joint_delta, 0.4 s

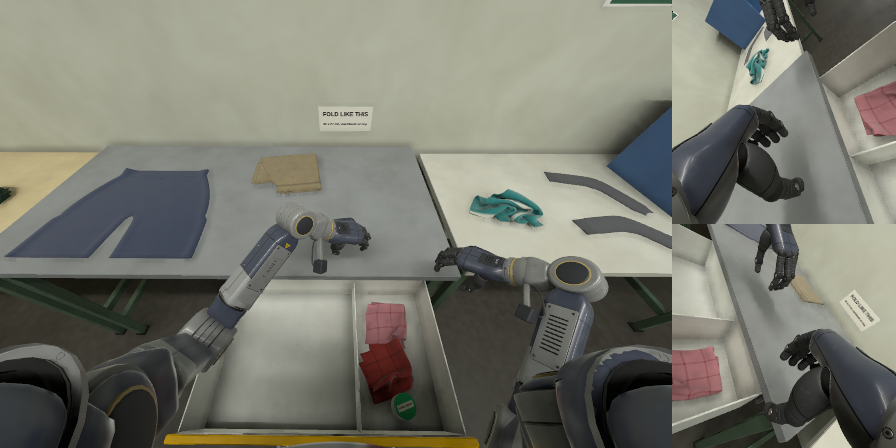R joints 91 21 -54 106 66 -98 -61, 386 -307 945, 14 14 -98, 67 72 20, 61, tips 15 9 124, 21 85 125, 4 85 125, -13 85 122, -27 88 110. L joints 15 33 -49 93 -136 73 140, 478 -40 940, 21 -5 -98, -22 97 -10, 59, tips 15 -10 125, 21 -84 125, 4 -84 125, -13 -84 122, -27 -86 110. Torso joints 636. Base. Head 0 50. Camera 110 -1 1493, 64 0 -77, 0 -100 0

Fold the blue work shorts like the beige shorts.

R452481456541465475517501t500500500i500500500m500500500r501500500l500501500 L451582527371533434455503t500501500i500499500m500498500r500498500l500499500 B500500500
